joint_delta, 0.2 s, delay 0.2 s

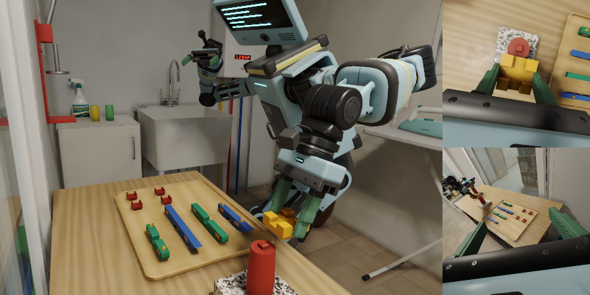R joints 92 35 -26 134 -101 73 24, 421 -55 1193, 41 85 -33, 90 -44 -4, 110. L joints 83 112 -71 86 -74 56 -7, 319 751 928, 33 12 -94, 33 -95 0, 55. Torso joints 392. Base. Camera 507 1177 1179, -15 -95 -27, -99 15 4

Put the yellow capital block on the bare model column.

L499497497494501497496490 B500500500
